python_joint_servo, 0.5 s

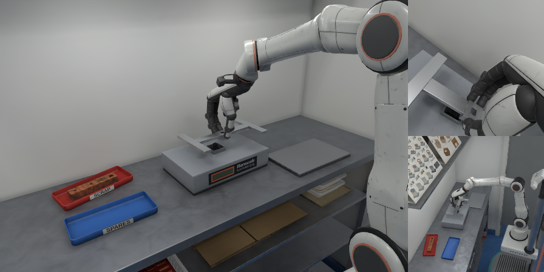R joints 4 6 101 0 44 -31, 666 7 142, -1 -1 -100, 99 15 -1, 30, tips 21 41 176, 34 92 178, 9 93 177, -14 61 79, -31 59 72. Torso joints 368. Base. Camera -151 450 531, 83 -38 -40, -43 -90 -3
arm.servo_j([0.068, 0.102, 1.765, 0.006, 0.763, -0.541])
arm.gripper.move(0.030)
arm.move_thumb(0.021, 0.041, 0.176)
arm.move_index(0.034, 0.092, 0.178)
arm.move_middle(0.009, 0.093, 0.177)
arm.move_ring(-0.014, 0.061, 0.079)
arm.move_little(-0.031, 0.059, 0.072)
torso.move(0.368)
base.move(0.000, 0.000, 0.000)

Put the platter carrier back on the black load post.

arm.servo_j([0.019, 0.119, 1.765, -0.016, 0.730, -0.467])
arm.gripper.move(0.016)
arm.move_thumb(0.024, 0.070, 0.167)
arm.move_index(0.032, 0.076, 0.173)
arm.move_middle(0.008, 0.080, 0.172)
arm.move_ring(-0.014, 0.062, 0.079)
